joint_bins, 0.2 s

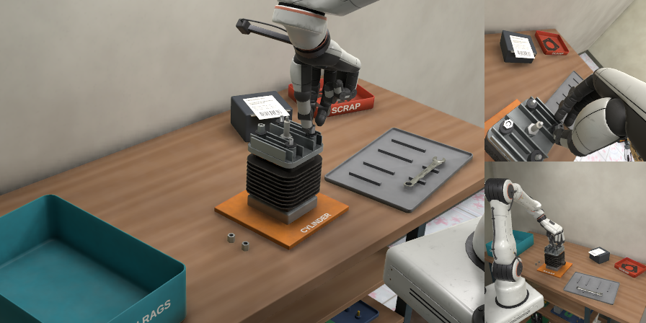R joints -36 -1 121 -62 80 88, 480 144 217, -1 1 -100, 55 -84 -1, 14, tips 21 49 177, 34 84 178, 9 84 178, -14 58 93, -31 57 83. Torso joints 508. Base. Camera -661 964 904, 75 -44 -49, -49 -87 2

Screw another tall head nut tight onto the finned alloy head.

138 102 155 137 67 85 25 128 128 128 128 128 128 128 128 128 128 128 128 129 128 128 128 128 128 128
